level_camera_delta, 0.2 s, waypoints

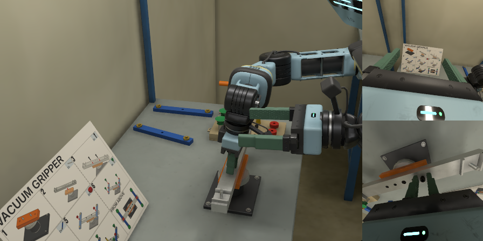R 106 687 973, -10 99 4, -37 0 -93, 22. L 107 387 672, -96 8 29, 29 9 95, 110. Base. Camera 825, -2 48 88, 100 5 0

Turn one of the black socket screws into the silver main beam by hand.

R500500500506447498500 L500500500 B500500500
